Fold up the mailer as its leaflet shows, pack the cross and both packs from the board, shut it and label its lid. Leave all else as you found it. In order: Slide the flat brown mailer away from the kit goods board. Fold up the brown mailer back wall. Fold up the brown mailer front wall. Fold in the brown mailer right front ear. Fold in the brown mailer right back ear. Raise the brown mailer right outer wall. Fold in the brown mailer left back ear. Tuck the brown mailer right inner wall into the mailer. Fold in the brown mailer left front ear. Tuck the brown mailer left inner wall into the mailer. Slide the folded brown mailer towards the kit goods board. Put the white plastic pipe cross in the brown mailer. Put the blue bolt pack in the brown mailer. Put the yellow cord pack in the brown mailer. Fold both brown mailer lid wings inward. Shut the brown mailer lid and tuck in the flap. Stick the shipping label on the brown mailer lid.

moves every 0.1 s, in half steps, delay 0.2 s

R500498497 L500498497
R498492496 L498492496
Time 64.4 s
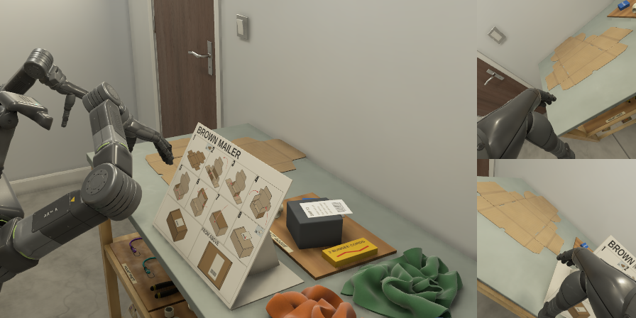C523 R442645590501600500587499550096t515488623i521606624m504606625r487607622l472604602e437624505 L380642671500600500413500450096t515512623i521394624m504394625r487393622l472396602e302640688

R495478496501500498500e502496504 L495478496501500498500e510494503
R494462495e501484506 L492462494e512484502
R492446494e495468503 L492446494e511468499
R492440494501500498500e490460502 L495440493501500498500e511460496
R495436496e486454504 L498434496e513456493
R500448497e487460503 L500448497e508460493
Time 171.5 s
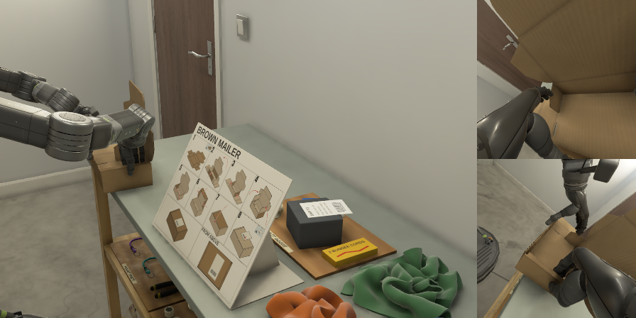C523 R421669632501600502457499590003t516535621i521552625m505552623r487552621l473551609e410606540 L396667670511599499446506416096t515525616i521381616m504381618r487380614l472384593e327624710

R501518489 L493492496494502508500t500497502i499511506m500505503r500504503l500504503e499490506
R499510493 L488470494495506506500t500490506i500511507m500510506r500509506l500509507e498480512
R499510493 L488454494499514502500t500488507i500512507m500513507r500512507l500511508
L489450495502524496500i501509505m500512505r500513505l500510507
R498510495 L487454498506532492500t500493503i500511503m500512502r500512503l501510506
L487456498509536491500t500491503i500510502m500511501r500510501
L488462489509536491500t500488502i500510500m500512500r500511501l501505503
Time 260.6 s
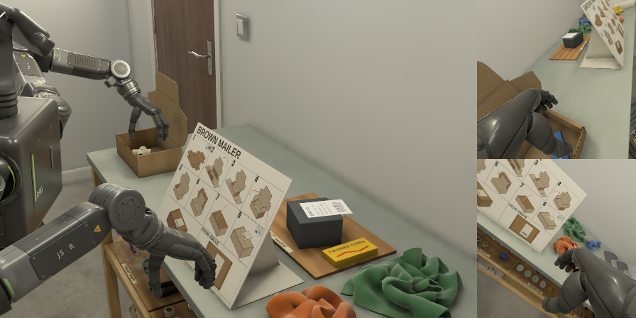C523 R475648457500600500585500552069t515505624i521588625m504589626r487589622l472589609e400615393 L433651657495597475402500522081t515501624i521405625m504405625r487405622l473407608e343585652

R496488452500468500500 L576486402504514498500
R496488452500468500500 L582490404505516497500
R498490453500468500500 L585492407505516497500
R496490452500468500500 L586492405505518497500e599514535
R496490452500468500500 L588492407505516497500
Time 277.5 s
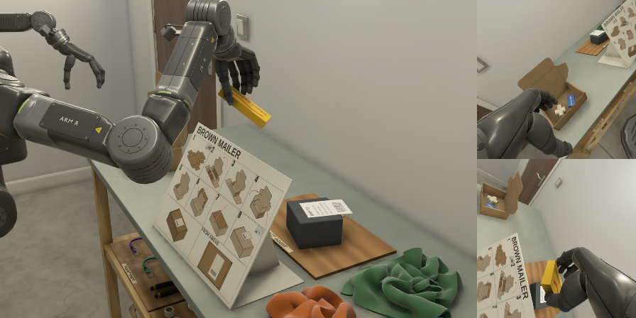C523 R500585551516599502532493594048t515515624i521579626m504577625r488571621l473574609e459587474 L382613678502598482401500487081t515501624i521405625m504405625r487405622l473407608e280565670

B504568491
B504566491
B504562491
B504560491
B503556492
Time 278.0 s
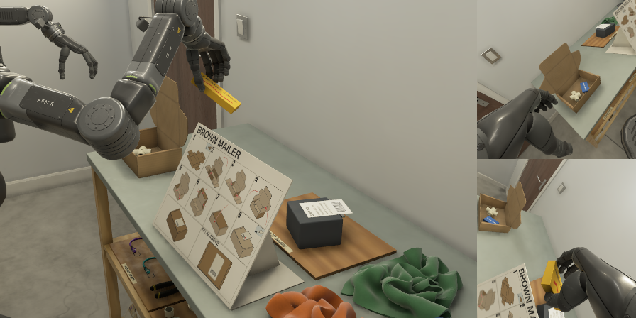C523 R485585575516599501535493593048t515515624i521579626m504577625r488571621l473574609e440587501 L370614705502598482401500490081t515501624i521405625m504405625r487405622l473407608e268565703

B503553493
B503548494
B503544494
B503539494
Rt500521496i498484497m502494499r500499500 B502535495
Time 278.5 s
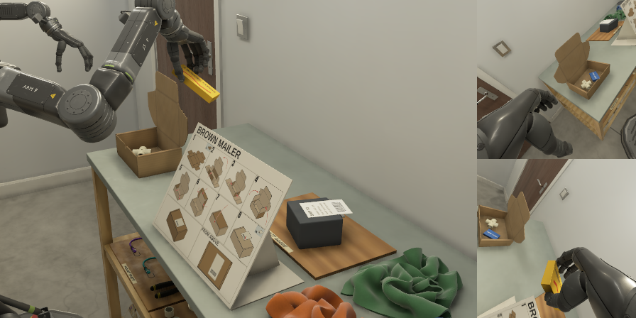C523 R471585597516599501537493592048t515515624i521579626m504577625r488571621l473574609e425587524 L360614730501598482400500493081t515501624i521405625m504405625r487405622l473407608e258565730

B502529496
B501524497
B501518498
B501512499
Rt502521496r500501500 B501506499
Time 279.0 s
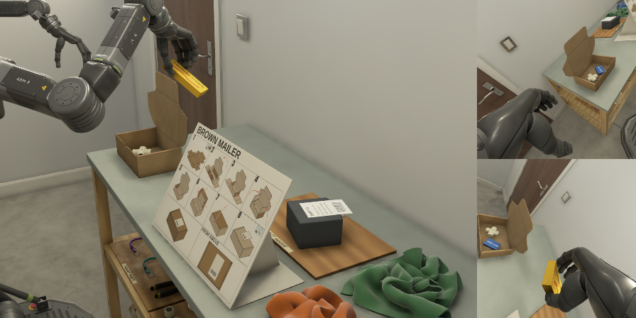C523 R463585612516599500539493592048t514515624i521579625m505577625r488570621l473574609e416587538 L355614747501598482400500495081t515501624i521405625m504405625r487405622l473407608e253565747

hold
hold
hold
hold
hold
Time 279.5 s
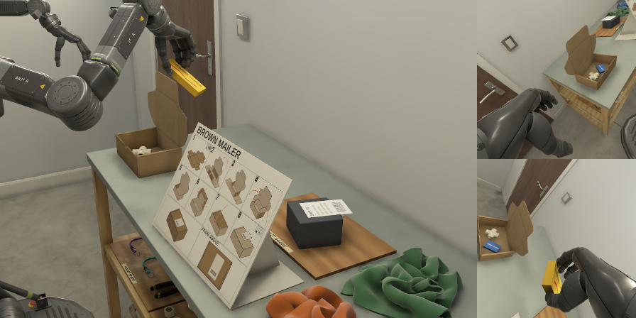C523 R462585614516599501540493592048t514515624i521579625m505577625r488571621l473574609e415587540 L354613750501598482400500495081t515501624i521405625m504405625r487405622l473407608e252565750

Rt503521496r500499500e497488492
Re492472480
Re488458471
Re486456470
Re485454472
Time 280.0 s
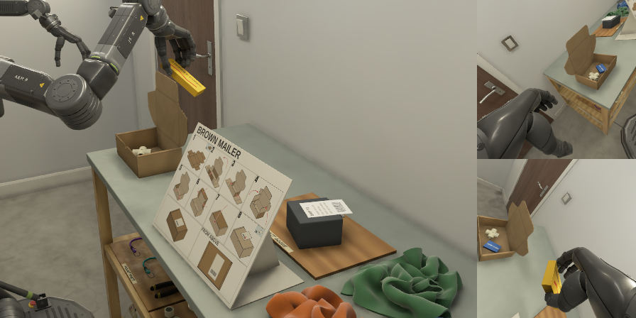C523 R462585614516599500540493592048t515515624i521579625m505577625r488570621l473574609e414585539 L354614750501598482400500495081t515501624i521405625m504405625r487405622l473407608e252565750

Rm500495499r500501500e487458477
Re488462480
R500498500e488464485 Le500500500
Re487462486
Re487462486
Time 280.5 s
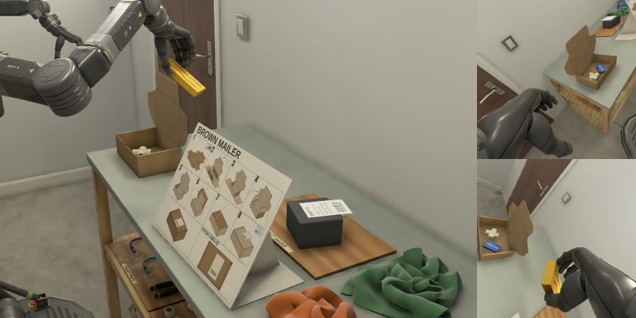C523 R462585614516599500540493592048t515515624i520579625m504577625r488570621l473574609e411575533 L354613750501598482400500495081t515501624i521405625m504405625r487405622l473407608e252565750

Re489468490
Re490466493
Re489466492
Re487464491
Re489468494
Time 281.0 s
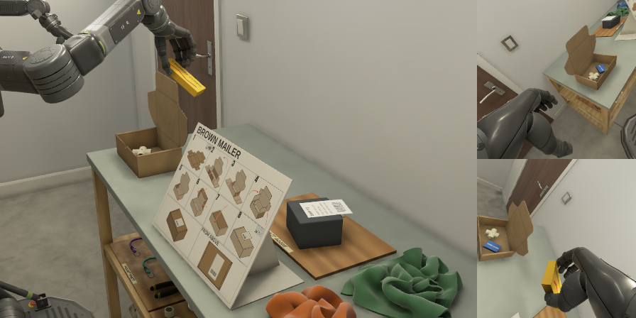C523 R462585614516599501539493592048t515515624i520579625m504577625r488571621l473574609e408567530 L354613750501598482400500495081t515501624i521405625m504405625r487405622l473407608e252565750

hold
R501498498
hold
hold
hold
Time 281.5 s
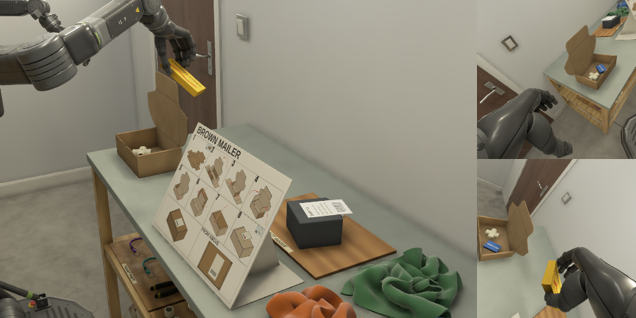C523 R462585614516599501539493592048t515515624i520579625m504577625r488571621l473574609e406561529 L354613750501598482400500495081t515501624i521405625m504405625r487405622l473407608e252564750

R480526526501512498500 Lt500496500i500505500m500505500r500504500l499506501
R460556551501522498500e503498504 Lt500490500i500511500m500510500r500509500
R444576568504528497500 Lt500488500i500513500m500512500r500511500l499505501
R443576570504530497500 Lt500489500i500511500m500511500r500511500l499500499
R445576571504530497500 Lt500496500i500505500m500505500r500505500l499498499
R446576569503530499500 L508500497498498499500t500497500i500503500m500503500r500504500l499497498
